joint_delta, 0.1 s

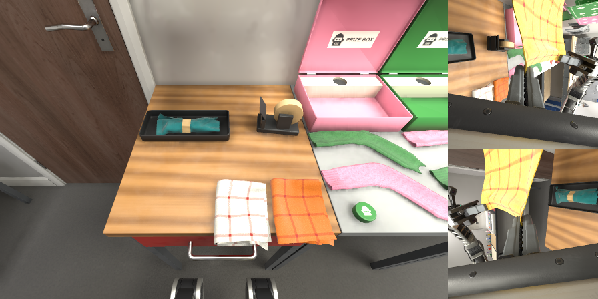R joints 106 48 -84 94 -51 52 36, 508 -64 1177, 26 83 -50, 26 -56 -79, 2. L joints 102 58 -79 91 -47 62 26, 507 156 1178, 27 -82 -50, -25 -56 79, 2. Torso joints 384. Base. Head 0 52. Camera 115 0 1250, 62 0 -79, 0 -100 0

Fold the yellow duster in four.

R520501498518514519554501 L516516502514516535544501 B500500500
